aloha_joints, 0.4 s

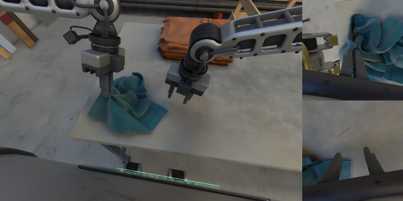R joints 100 25 -111 113 -89 66 -81, 370 -45 872, 2 9 -100, -24 -97 -9, 46. L joints 103 42 -108 114 -64 93 -37, 311 174 936, -41 11 -90, 88 -22 -43, 4. Torso joints 379. Base. Head 9 57. Camera 109 11 1239, 53 8 -84, 15 -99 0
[1.805, 0.738, -1.879, 1.981, -1.112, 1.630, -0.640, 0.04, 1.743, 0.441, -1.943, 1.967, -1.554, 1.149, -1.406, 0.41, 0.379, 0.000, 0.000, 0.000, 0.151, 0.999]

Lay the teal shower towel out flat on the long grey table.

[1.802, 0.736, -1.878, 1.974, -1.107, 1.634, -0.646, 0.13, 1.743, 0.442, -1.943, 1.967, -1.554, 1.149, -1.406, 0.41, 0.379, 0.000, 0.000, 0.000, 0.150, 0.999]
